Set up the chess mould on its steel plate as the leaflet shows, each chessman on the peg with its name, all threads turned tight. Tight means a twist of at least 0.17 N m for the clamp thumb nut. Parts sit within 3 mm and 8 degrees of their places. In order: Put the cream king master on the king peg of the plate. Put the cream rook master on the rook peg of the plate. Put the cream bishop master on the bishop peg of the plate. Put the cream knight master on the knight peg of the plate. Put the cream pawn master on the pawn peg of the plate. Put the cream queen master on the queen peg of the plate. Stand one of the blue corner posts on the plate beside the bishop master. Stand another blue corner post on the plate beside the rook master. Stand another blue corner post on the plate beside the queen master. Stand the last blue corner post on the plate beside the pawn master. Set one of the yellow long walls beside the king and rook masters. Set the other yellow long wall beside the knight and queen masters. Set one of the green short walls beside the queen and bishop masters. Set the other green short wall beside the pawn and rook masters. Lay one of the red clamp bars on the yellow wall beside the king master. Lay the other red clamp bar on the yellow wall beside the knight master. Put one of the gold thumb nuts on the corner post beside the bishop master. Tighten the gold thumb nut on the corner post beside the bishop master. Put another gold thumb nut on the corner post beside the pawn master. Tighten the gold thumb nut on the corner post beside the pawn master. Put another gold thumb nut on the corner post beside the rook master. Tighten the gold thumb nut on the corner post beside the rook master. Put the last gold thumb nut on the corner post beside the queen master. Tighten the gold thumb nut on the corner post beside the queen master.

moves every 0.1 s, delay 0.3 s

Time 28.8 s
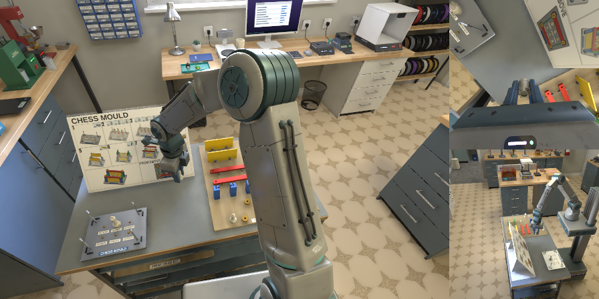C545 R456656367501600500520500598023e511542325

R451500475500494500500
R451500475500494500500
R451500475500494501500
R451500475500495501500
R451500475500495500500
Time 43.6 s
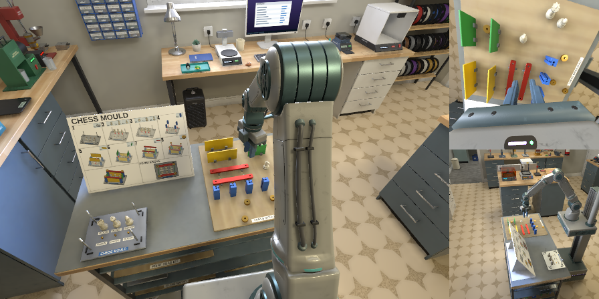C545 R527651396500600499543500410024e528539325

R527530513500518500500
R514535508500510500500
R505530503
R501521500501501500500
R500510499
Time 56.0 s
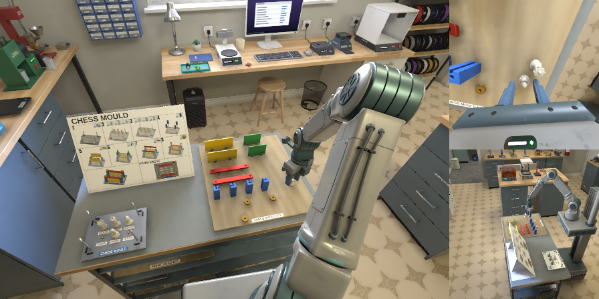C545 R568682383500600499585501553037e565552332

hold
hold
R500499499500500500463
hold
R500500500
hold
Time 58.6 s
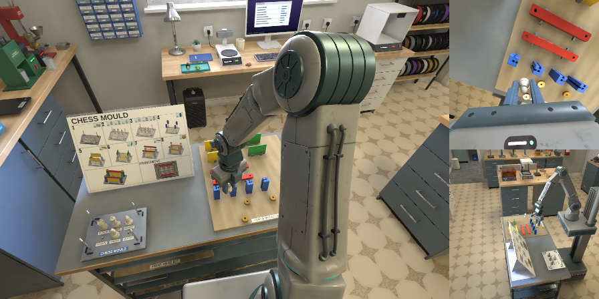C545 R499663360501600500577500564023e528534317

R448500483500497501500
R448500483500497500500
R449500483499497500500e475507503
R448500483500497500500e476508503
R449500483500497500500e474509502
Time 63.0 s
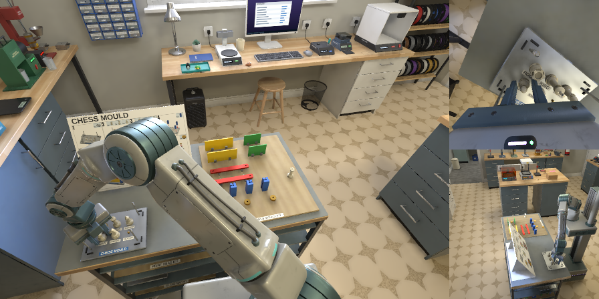C545 R400682328501600500562500579030e466567317

R530471512
R545487518
R552496521
R553498521
R553498521
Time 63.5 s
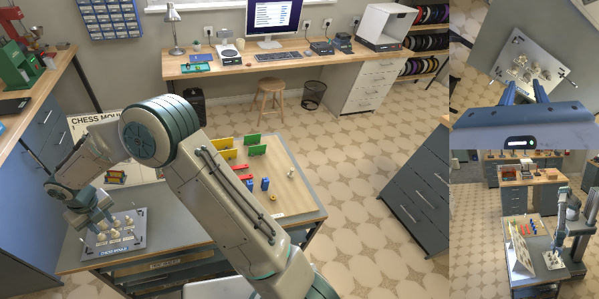C545 R409666331500600500562500579036e476556317

R552499520
R552499520
R552499521
R553498521
R553498520
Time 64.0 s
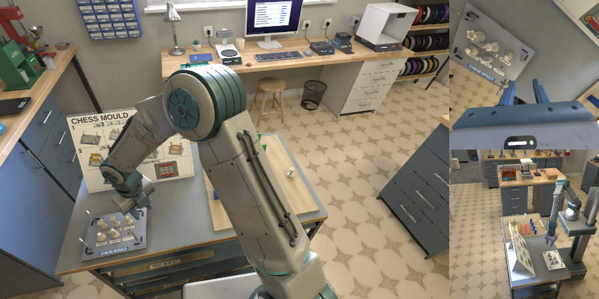C545 R440665343500600500561500579036e497543320

R552499520
R552499521
R552499521
R553499521
R553499520
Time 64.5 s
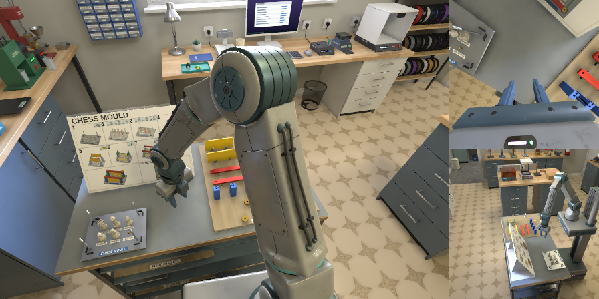C545 R465664353500600500562500579036e511539321

R552498521
R552498520e531499502
R553499520
R553499521
R552499521
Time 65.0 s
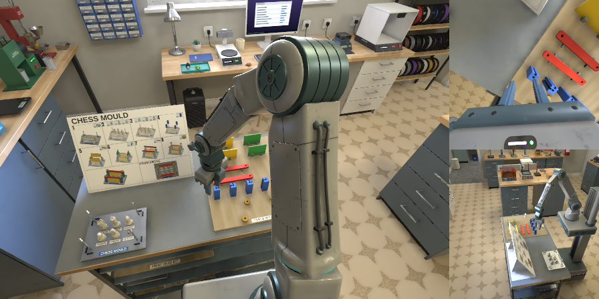C545 R493664364500600499561501579036e526536321

R552499520
R553499520
R553499520
R552499521
R552499521
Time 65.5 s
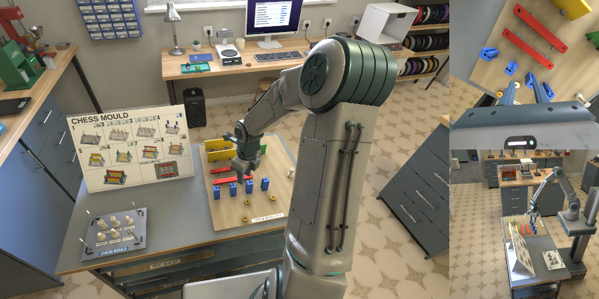C545 R522663375500600499561501579036e542537322

R552499520
R552498520
R552499520
R548502519
R541506516
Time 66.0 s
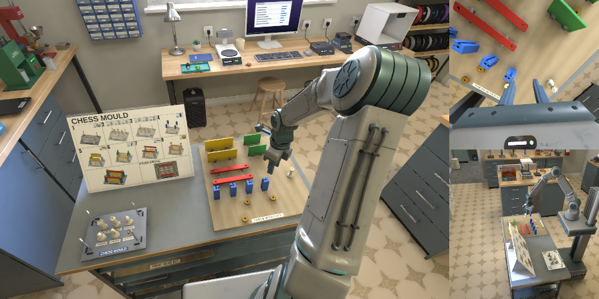C545 R552662387499600499561501579036e559543324

R525511509
R510515504e510511507
R501510501
hold
hold
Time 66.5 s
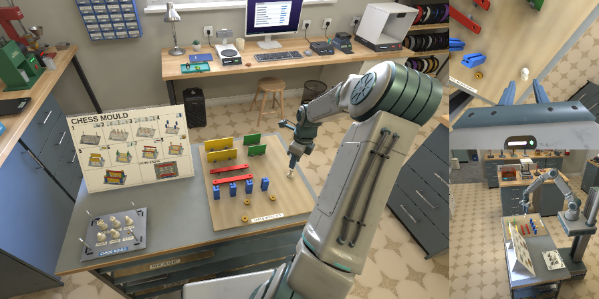C545 R570667394499600499562501579036e569550328

hold
hold
R500512500
R499524499
R499533500
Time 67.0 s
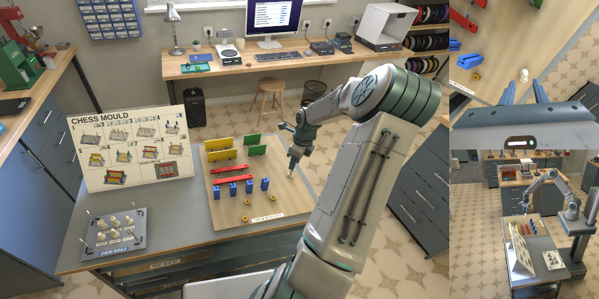C545 R570668394500600499562501579036e569550328

R499533500
R500526500
R500517500
R500508500
R500503499
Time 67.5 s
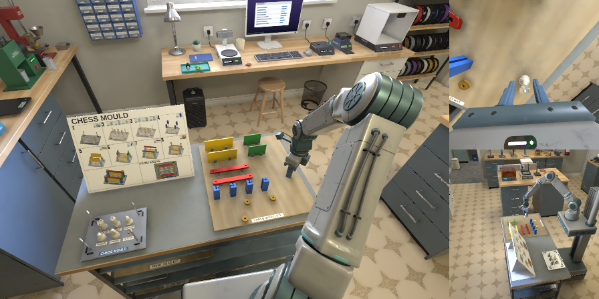C545 R569682394499600499562501579036e570558335

hold
hold
R500499500500500500463
hold
hold
hold
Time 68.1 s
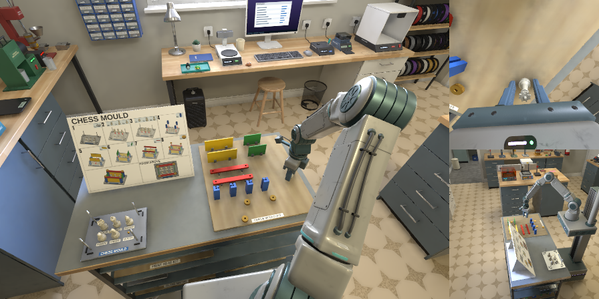C545 R569685394500600499562501579036e570559336

R500498500
R500489500
R499477500
R494463497
R486455494
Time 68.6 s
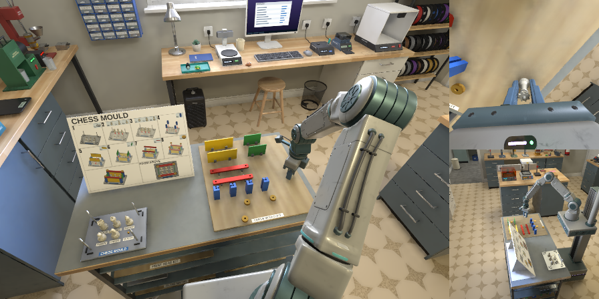C545 R569684393500600499562501579023e570559336

R471461489
R458475483499499500500
R450489480
R448497479500499500500
R448500479
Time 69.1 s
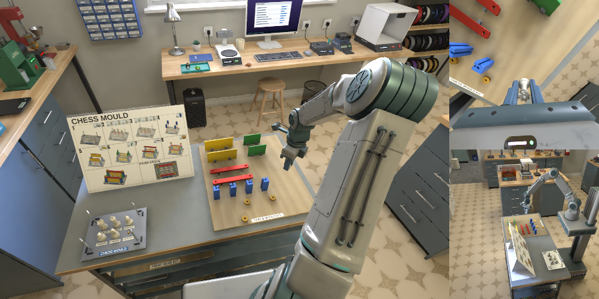C545 R558664389500600500561500579023e562545326

R448500478
R448500478499499501500
R448500479
R448499479500499500500
R447500478e475495497
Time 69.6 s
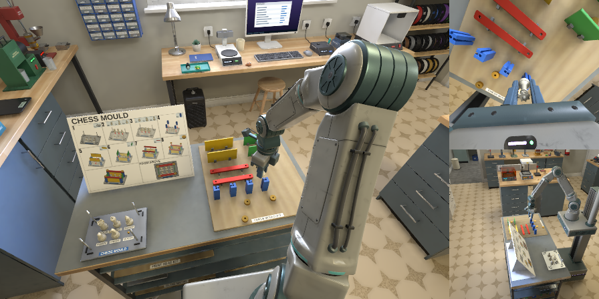C545 R530663377500600499560500580023e547538323

R447500478500499500500
R448500478
R447500478500499501500
R447500478
R448500479500499500500
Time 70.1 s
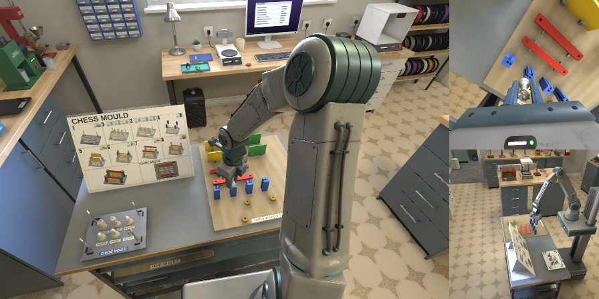C545 R505663367501600500559500581023e536536321

R448500479
R447500478499499500500
R447500478
R448500478500499501500
R448500478
